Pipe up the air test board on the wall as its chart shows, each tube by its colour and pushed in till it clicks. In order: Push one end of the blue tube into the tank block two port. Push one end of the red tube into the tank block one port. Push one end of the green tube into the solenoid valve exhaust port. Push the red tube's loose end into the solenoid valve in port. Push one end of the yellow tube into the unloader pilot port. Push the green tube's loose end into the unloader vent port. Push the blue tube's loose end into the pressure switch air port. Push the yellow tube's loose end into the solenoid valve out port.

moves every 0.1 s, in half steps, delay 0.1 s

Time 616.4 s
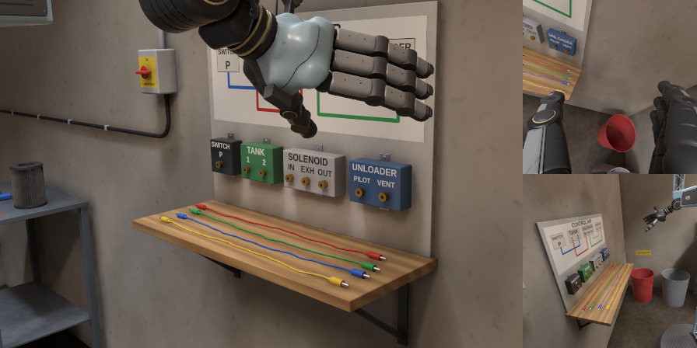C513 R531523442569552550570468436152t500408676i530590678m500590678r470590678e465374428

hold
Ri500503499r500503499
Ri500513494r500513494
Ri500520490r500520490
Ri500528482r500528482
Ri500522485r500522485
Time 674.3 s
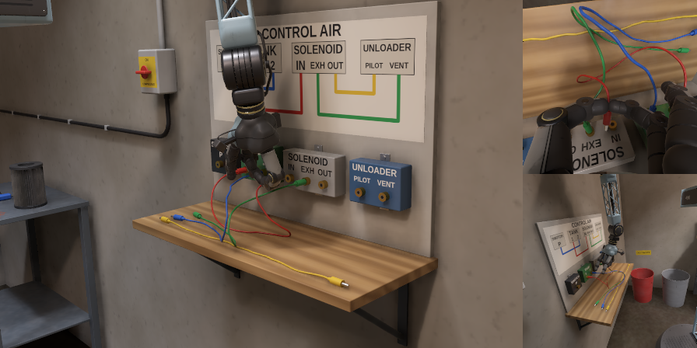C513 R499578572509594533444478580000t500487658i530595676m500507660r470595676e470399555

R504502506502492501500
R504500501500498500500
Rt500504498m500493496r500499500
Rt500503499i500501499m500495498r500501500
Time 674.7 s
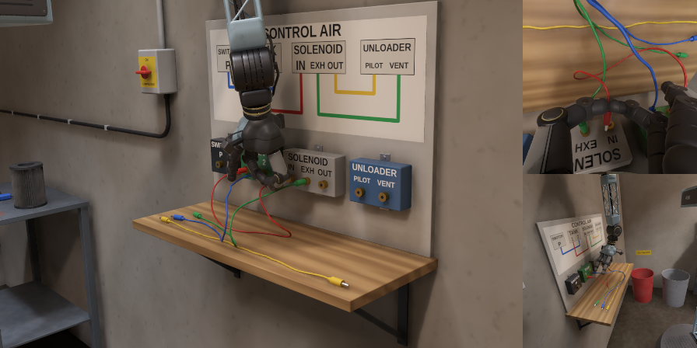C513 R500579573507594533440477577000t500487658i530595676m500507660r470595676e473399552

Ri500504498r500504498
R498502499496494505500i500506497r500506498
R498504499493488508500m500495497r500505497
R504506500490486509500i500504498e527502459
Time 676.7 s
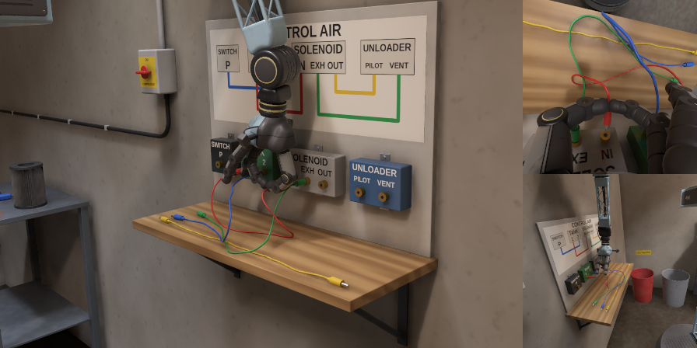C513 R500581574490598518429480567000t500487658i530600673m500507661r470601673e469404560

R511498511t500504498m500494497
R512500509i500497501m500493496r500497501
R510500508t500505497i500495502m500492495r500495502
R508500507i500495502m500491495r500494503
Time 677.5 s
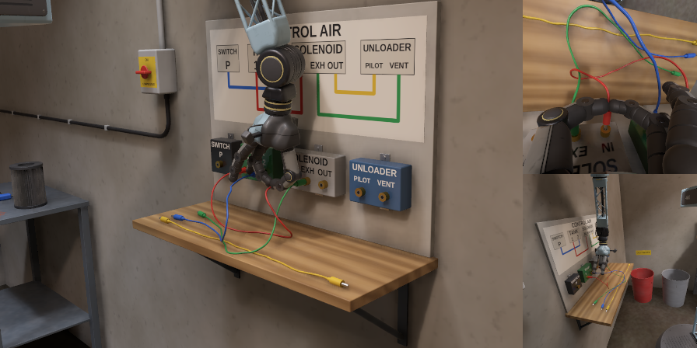C513 R503581577489598519431479569000t500487658i530596675m500507660r470601673e467405563

R506494502
R506490502
R507488503
R507488503
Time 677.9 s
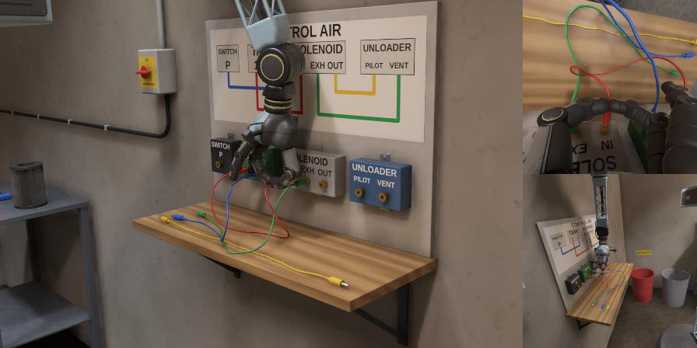C513 R503580577489598518431479569000t500487658i530595676m500507660r470599674e466405563

R509492506
hold
R507498505
hold
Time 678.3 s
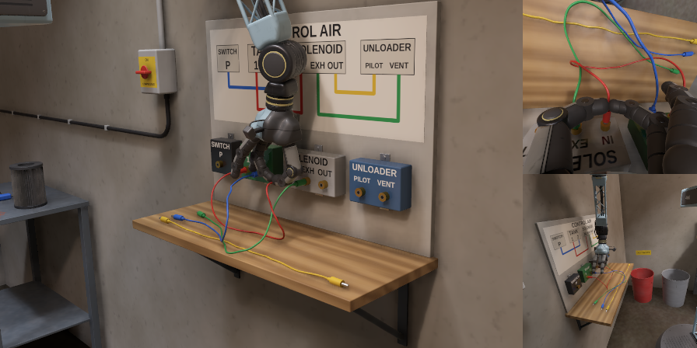C513 R504579578489598518431479570000t500487658i530595676m500507660r470597675e466404564

hold
R511498511
R519498518
R524496522e499506504
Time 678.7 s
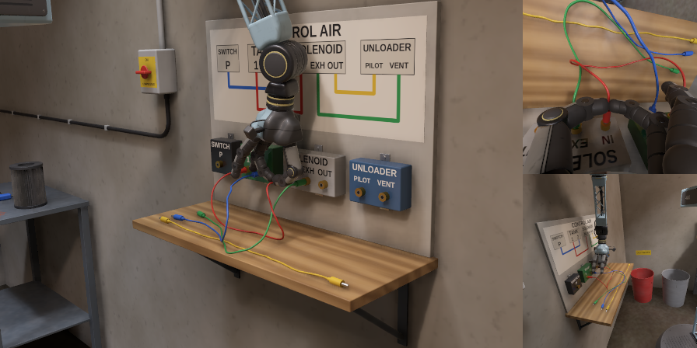C513 R504579578489598518431479570000t500487658i530595676m500507660r470597675e465404564

R526496521e499504502
R524496520
R521496517
R521496519
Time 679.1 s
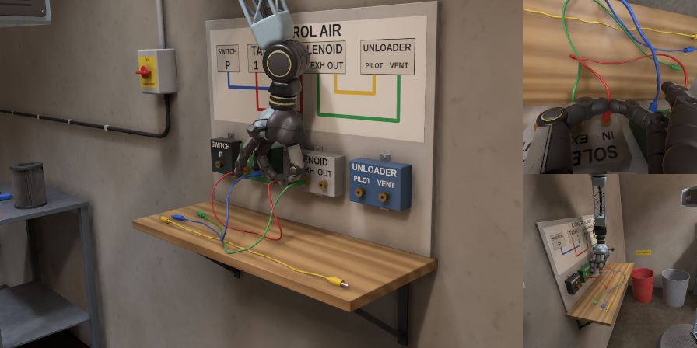C513 R505579579489598518432479570000t500486659i530595676m500507661r470597675e465405565

hold
hold
R510498508
R498500499500500500500
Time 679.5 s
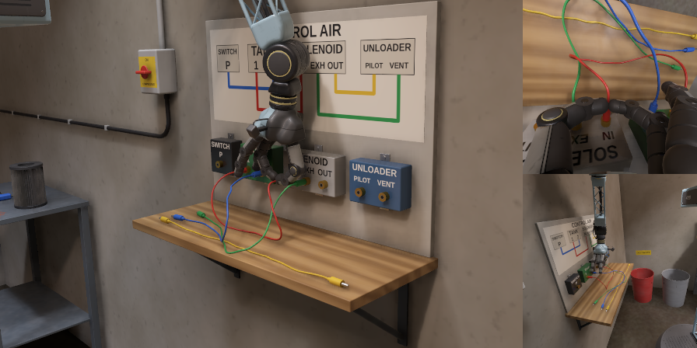C513 R505579579489598518432479570000t500486659i530595676m500507661r470597675e465405565

R497500497t500504496i500508497m500495495r500506497
R497496497t500498498i500517491m500504498r500510495
R494488493502500501500t500494499i500522487m500511499r500519489
R492476486504504500500t500494499m500512500r500522486
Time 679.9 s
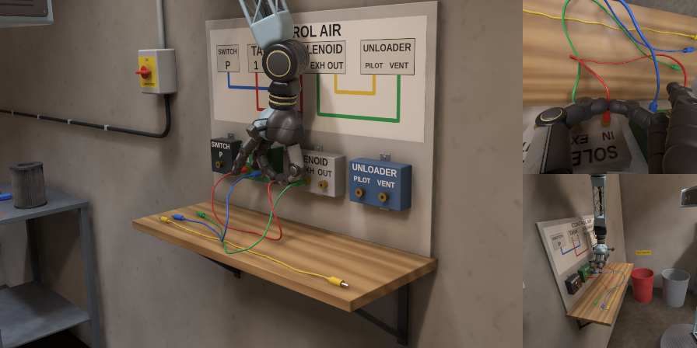C513 R505578579489598518432479570001t500484658i530606671m500508659r470603672e465405565

R495468470508512497500t500495499i500515489m500509501r500519487
R497470454513520494500t500497500i500509492e529454438
R502480447516526493500t500499500e541464424
R506492446516528493500i500503497e549476414
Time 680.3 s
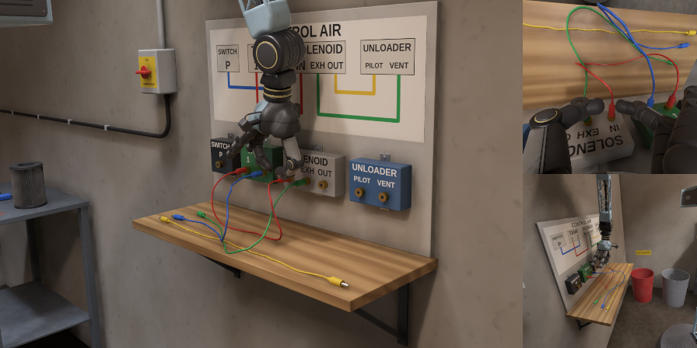C513 R504573574493597524438477575016t500479657i530622660m500519660r470623659e468397556

R508498447516528493500e547486419
R510502442513532494500
R515506435509540495500
R518514427506544496500
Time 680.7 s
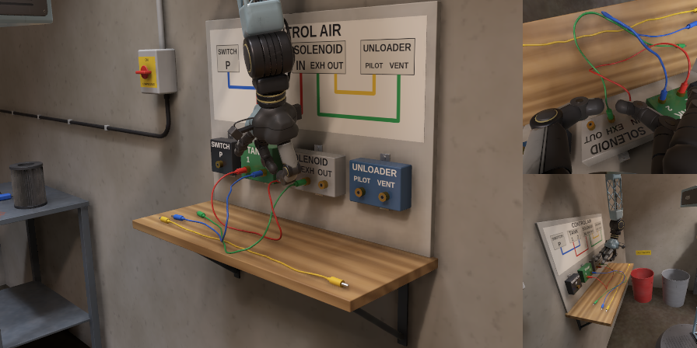C513 R506572560506594535457471585017t500479658i530625657m500519660r470624657e477393541

R522520423503548497500
R527524416499552497500
R528528419496554499500
R528532423494554500500
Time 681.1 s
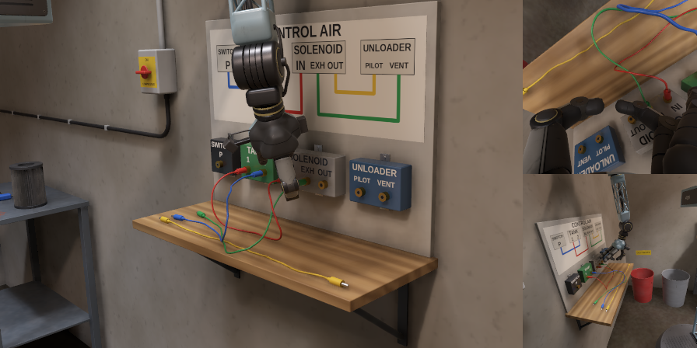C513 R512576543520593531490471595017t500479658i530625657m500519660r470625657e480397539

R528534423491554501500
R529534426487552499500
R528538429485552500500
R530538434483552500500
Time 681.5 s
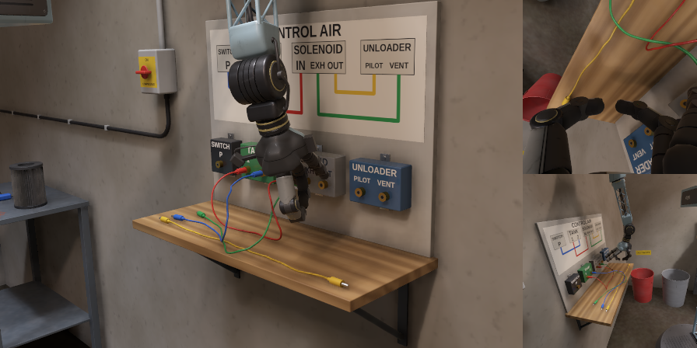C513 R517583529528594518523476594017t500479658i530625657m500519660r470625657e483404539

R530540434484552498500
R529538436482552497500
R526536444483548495500
R523532453483540495500
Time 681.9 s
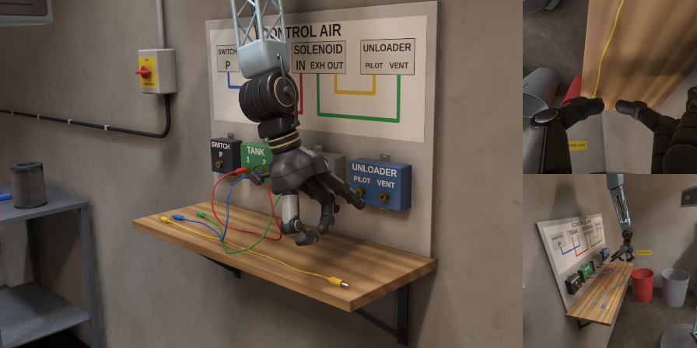C513 R524592512530595492561487578017t500479658i530625657m500519660r470625657e483414545

R518526464485532494500
R515518474489522496500
R506510490494512498500
hold
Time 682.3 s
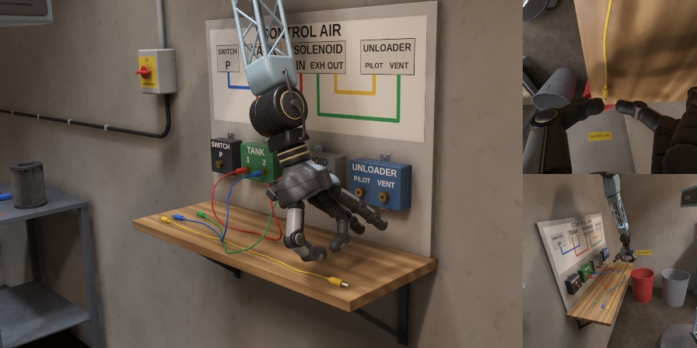C513 R528597504530593478576491565017t500479658i530625657m500519660r470625657e480424553

R499500502
hold
R500504500
R496518499498500499500
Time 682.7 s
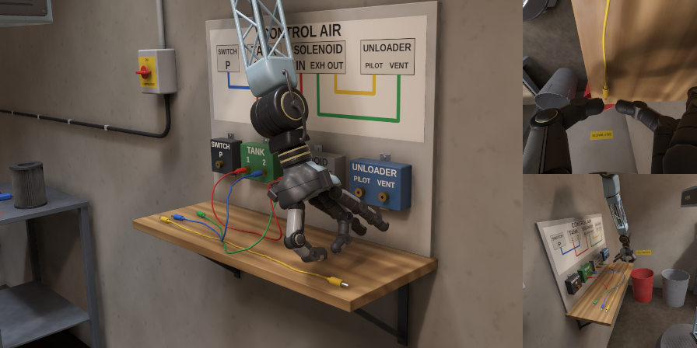C513 R528597504530593477576491564017t500479658i530625657m500519660r470625657e480425554

R494532498
R496540500
R496540499
R496534499
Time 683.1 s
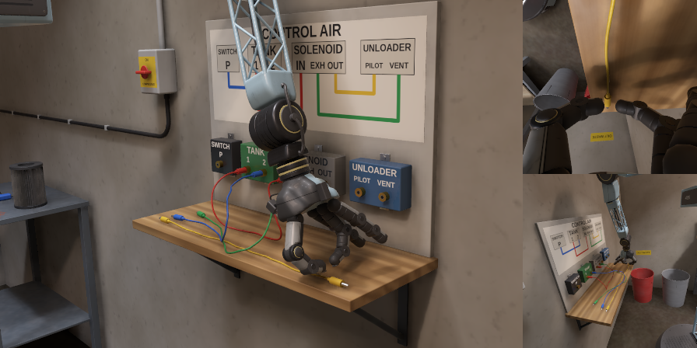C513 R527604504530592476576492564017t500479658i530625657m500519660r470625657e480431556

R497526501499498497500t500502500m500498500
R499518502t500505500m500496500
R499512502500500500500m500496500
Rm500496500
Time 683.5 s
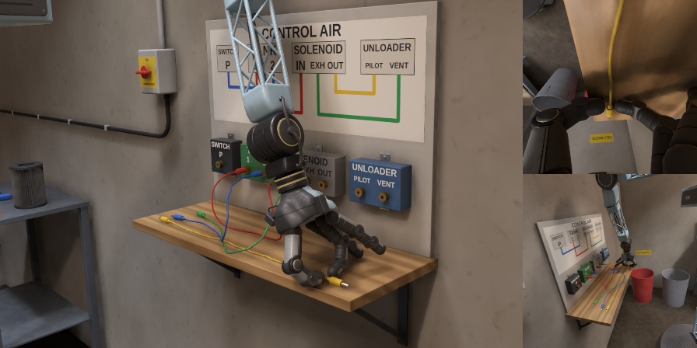C513 R526609504531592476576492565012t500482657i530625657m500517660r470625657e479438558

Rt500502501m500495500
hold
Rt500502502m500495501
Rm500495500
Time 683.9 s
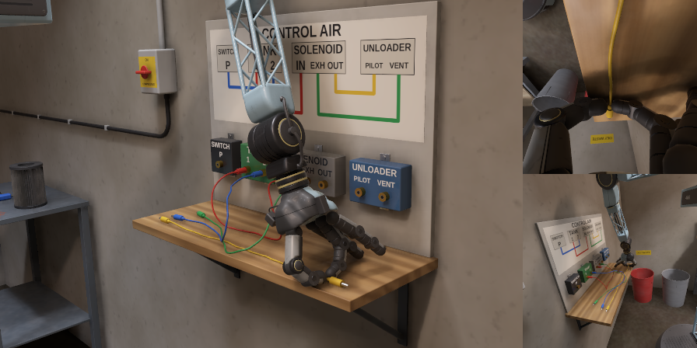C513 R526609504530592476576492565004t500484656i530625657m500512660r470625657e479438557

R502502501t500502501m500495500
R501496503t500500502m500495500
R502488501t500500501i500499501m500497498r500499501
R502474501t500504499i500495505m500493496r500494505
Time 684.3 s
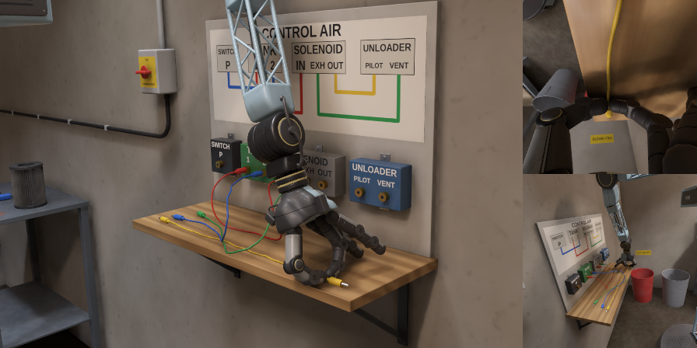C513 R526608504530592476576492565000t500485658i530625657m500508661r470625657e479437557

R500468500t500505497i500493506m500493495r500493506
R500478500t500504498i500493506m500495497r500492506
Ri500492506r500492506
Ri500492506r500492506
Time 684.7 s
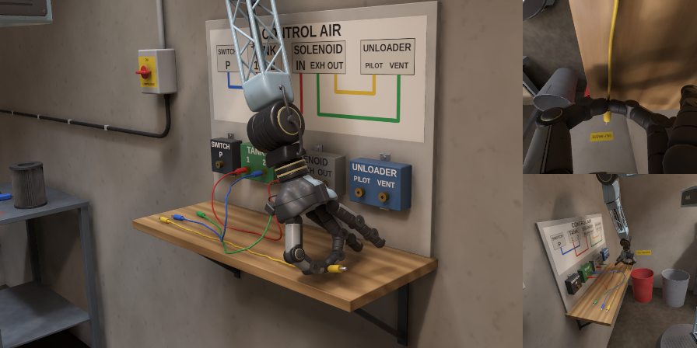C513 R527603504531592476576491565000t500486658i530618663m500507660r470617663e479432557

Ri500492506r500492505
Ri500492505r500492505
Rr500492505
hold
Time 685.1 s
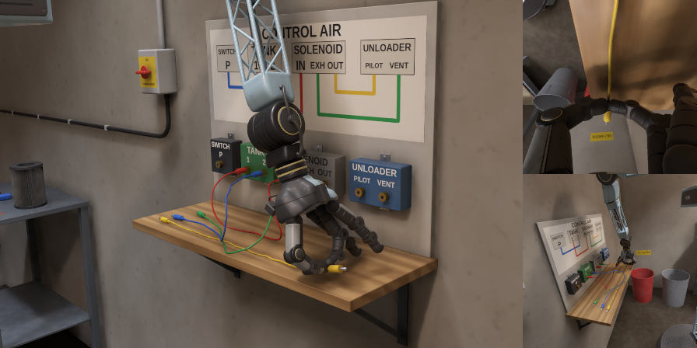C513 R527603504531592476576491565000t500486658i530609669m500507660r470608669e479432557

Ri500496502r500496502
R499498502500496500500
R499490508503486499500
R499480514505474498500
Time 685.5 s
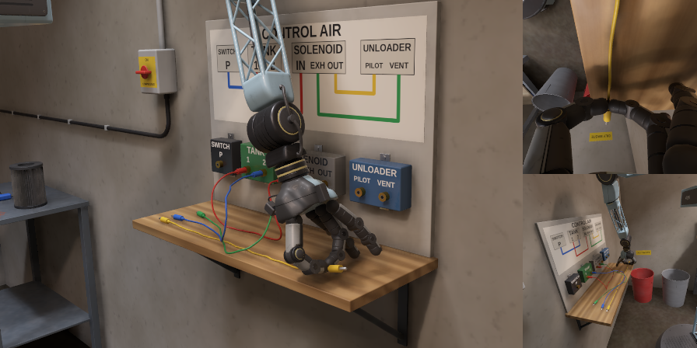C513 R527603504531592477574491566000t500486658i530604671m500507660r470602672e479432557

R496472522507460498500i500498501m500495497r500500501
R495466528507452498500t500504498i500496502m500494497r500497502
R496462531508448497500i500494503m500493496r500495503
R496462531506446496500t500505497i500494503m500492495
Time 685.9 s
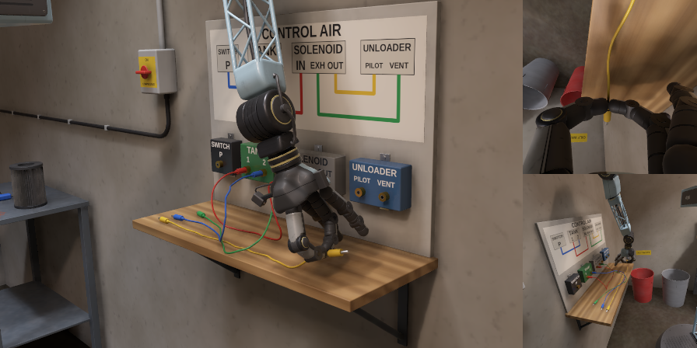C513 R526597510537592492551487585000t500486658i530602673m500507660r470602673e479427556

R498462532503446497500t500506497i500495503m500491495r500495502
R498464533503446499500m500490494e497474497
R501464535502446501500i500497501r500497501e498472493
R504464534499446502500
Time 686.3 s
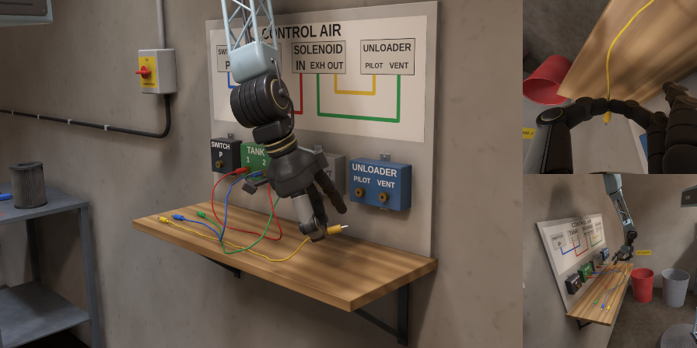C513 R526589517538592510513484598000t500486658i530596676m500507660r470596676e478421555

R506466535498446506500
R508470533499448508500
R512476530499452513500e523452440
R515478527499454514500e526456435
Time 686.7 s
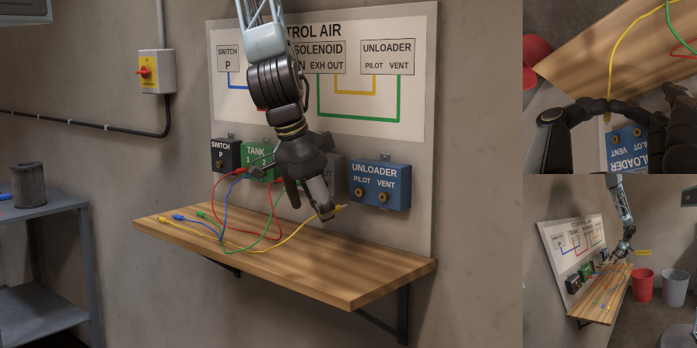C513 R527582525528593522476485596000t500486658i530594676m500507660r470595676e479413552

R518480526497458514500e515476461
R518486526496464516500e499500502
R517490528497466518500e490524531
R518496524497466518500e491536533
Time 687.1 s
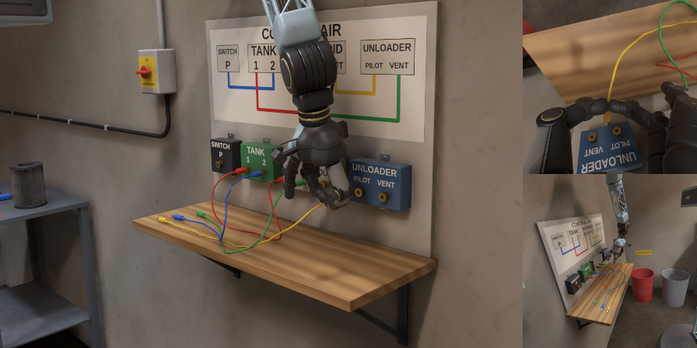C513 R530579531511596526450483585000t500486658i530594676m500507660r470595676e481408545

R522500521497468518500e497540525
R521502519496474516500e501534513
R514502514497482512500e502524507
R508502507m500491495r500499500
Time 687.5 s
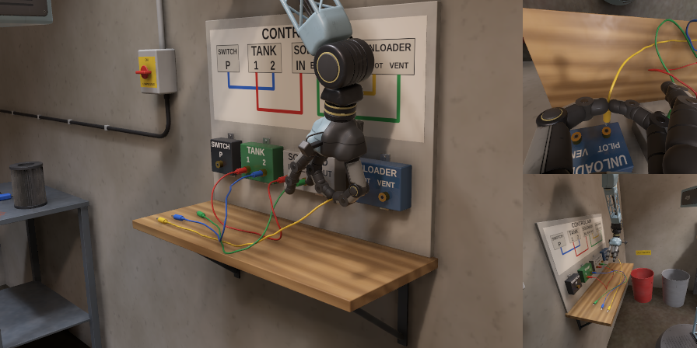C513 R533579535493597524435477573000t500486658i530594676m500507660r470595676e480415551

Rt500504498m500494497
Rt500503498i500503499m500495497r500502499
Ri500505498r500505498
R500498500500498500500i500506498r500506498
R507498505497496503500i500505498r500505498
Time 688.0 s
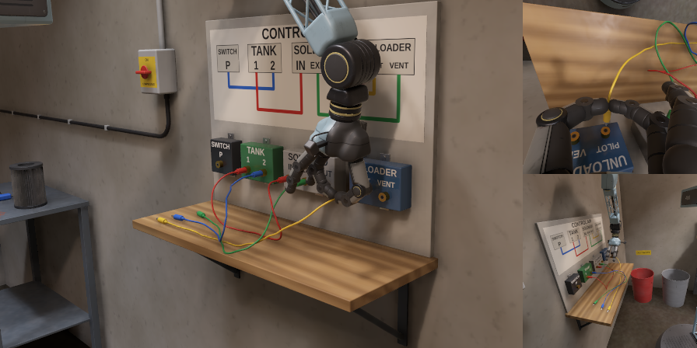C513 R534579536491597524435476572000t500486658i530597675m500507660r470596675e480417551

R514498508496494505500
R515500510496496505500
R512500509i500501499r500502499
R512500509
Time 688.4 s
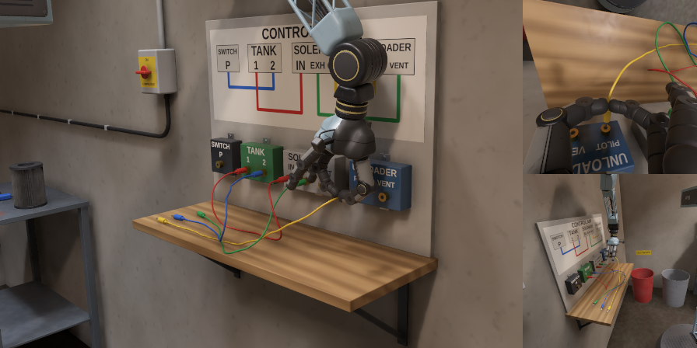C513 R536579537488597522433476570000t500486658i530601674m500507660r470601674e480420553

R512498509
R511498511
R510500513
R515498517t500504498m500494497r500499500
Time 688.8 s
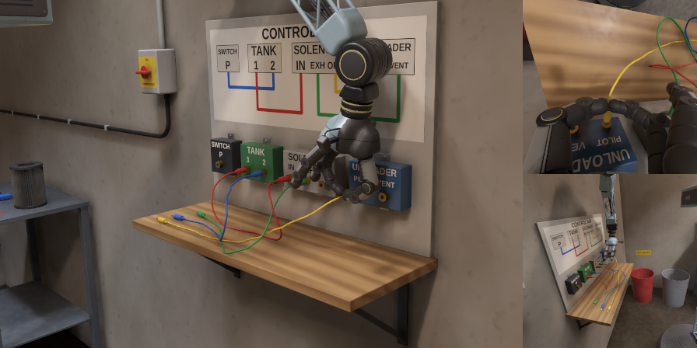C513 R538579539488597521433476570000t500486658i530602673m500507660r470602673e480421553

R522496521i500497502m500493496r500497501
R524496522t500505497i500495502m500492495r500495502
R522496521t500506497i500495503m500491495r500495502
R523494524t500507496i500496502m500490494r500496502
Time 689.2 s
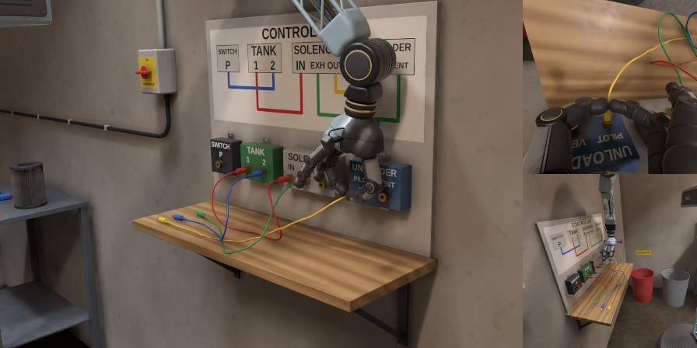C513 R540579540487597521434476571000t500485658i530600674m500508661r470599674e480423554

R521494523i500497501m500489493
Rr500498501
hold
hold
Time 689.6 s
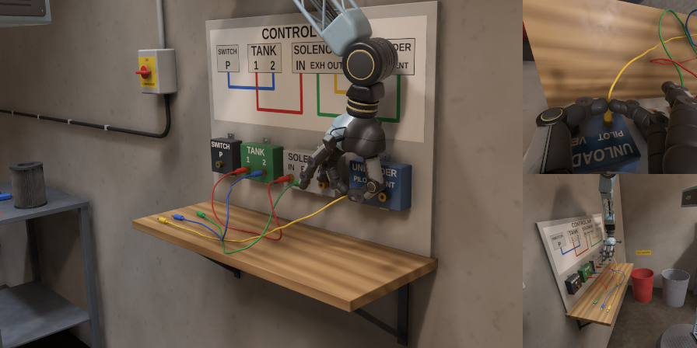C513 R541579541487597521434476571000t500486658i530595676m500508661r470596675e480424554

R507496509501498498500
R498498499t500505497m500492495
R497500497500498500500t500502499m500497499
R496496499t500499500m500501500r500501500
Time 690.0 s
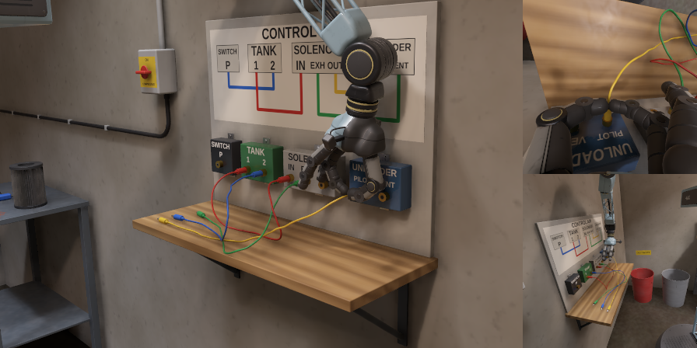C513 R541579541487597521433476571000t500486658i530595676m500508661r470595676e479423554

R492488499
R485478500501498498500t500499500m500502500
R467468508504494495500t500499499m500502500
R445462526507488492500t500498499i500505498m500505500r500505497
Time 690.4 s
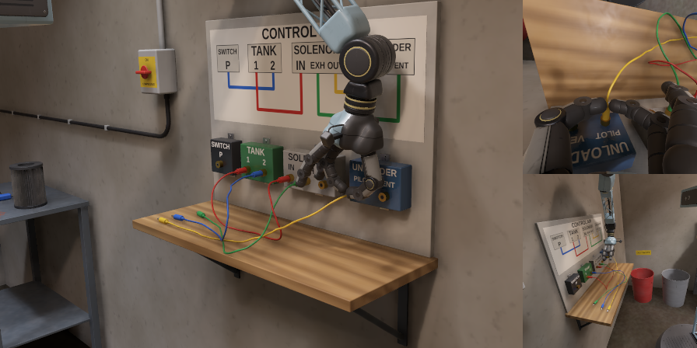C513 R539577541487597521433476570002t500483659i530595676m500509661r470596675e479421555

R420466544509482488500t500495499i500515492m500508500r500516491
R408474560510476485500t500494499i500517491m500509499r500519489
R400482568511474483500t500496499i500520488r500519488
R401488571509474482500t500499500i500517488r500514490
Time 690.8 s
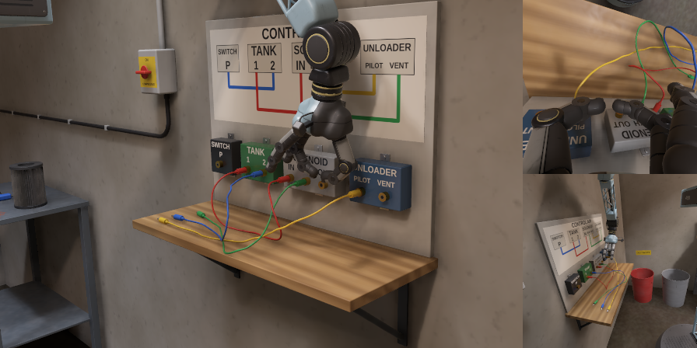C513 R527570547492596525425477562010t500481658i530603672m500514661r470605671e472405557

R403494572507474483500i500512491m500501500r500509492
R402498575504472484500
R404500576502472484500i500505496r500502498
R405502577502472484500i500503497r500505496
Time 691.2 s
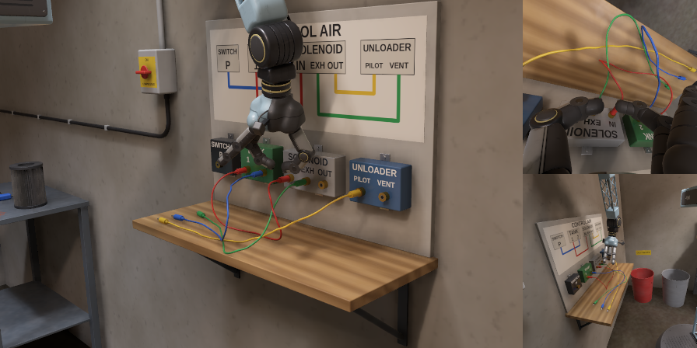C513 R504568565500595530410486542017t500479658i530622660m500519660r470621661e462395563

R405508577501470486500r500505496
R405512579501470486500i500502498r500504496
R407516579501472487500i500503497
R408520580500470489500
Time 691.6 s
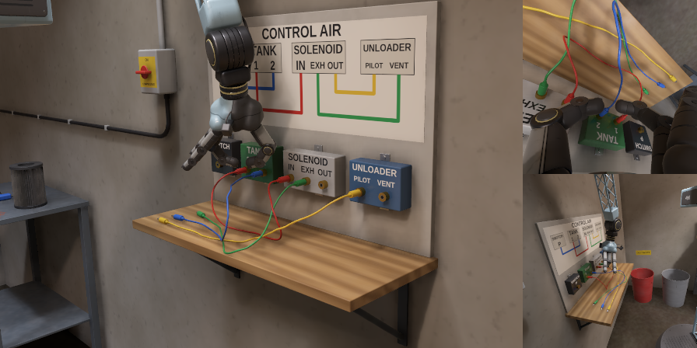C513 R484569581504595532402497522016t500479658i530622659m500519660r470624658e446394576

R411526579499470491500r500504496
R415532579498468493500
R422546577498468495500r500505496
R435560573498468499500r500505496
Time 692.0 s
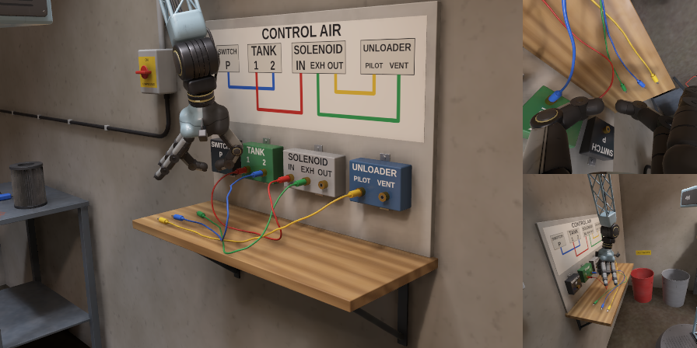C513 R465575598504595532400504500016t500479658i530622659m500519660r470621660e428399590

R458572559500472506500r500503497e497566525
R482578540499476513500e533570509
R503570520499482514500e556566494
R514554508499488513500r500503497e559554487
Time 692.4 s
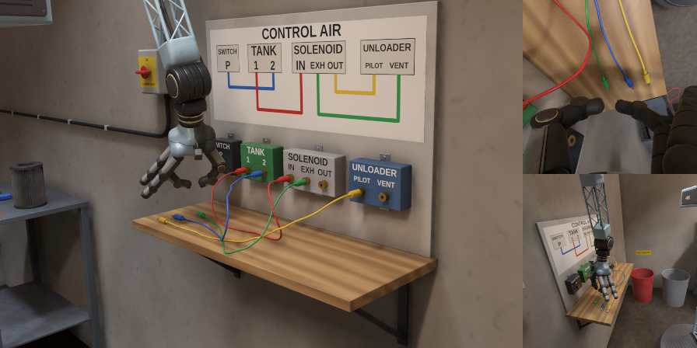C513 R455587609496595531402502481016t500479658i530622659m500519660r470624658e425413596

R511528500
R504510500
R500500500
hold
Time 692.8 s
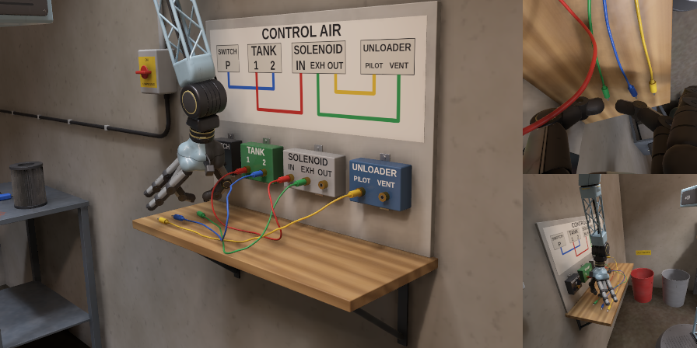C513 R457597611487595529404495473016t500479658i530622659m500519660r470623659e432420594

R503500499502500501500r500503497
R506508500
R511520500503502503500
R513528501504502506500
